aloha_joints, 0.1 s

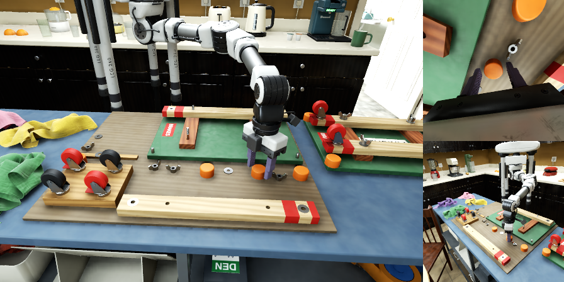R joints -27 93 104 54 79 81 -117, 913 16 834, 0 0 -100, 100 4 0, 55. Torso joints 617. Base. Camera 1288 -400 1263, -70 47 -54, 55 83 2
[-0.479, 1.625, 1.813, 0.936, 1.380, 1.409, -2.048, 0.50, 0.617, 0.000, 0.000, 0.000]

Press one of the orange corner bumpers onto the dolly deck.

[-0.478, 1.619, 1.817, 0.937, 1.386, 1.400, -2.049, 0.50, 0.617, 0.000, 0.000, 0.000]
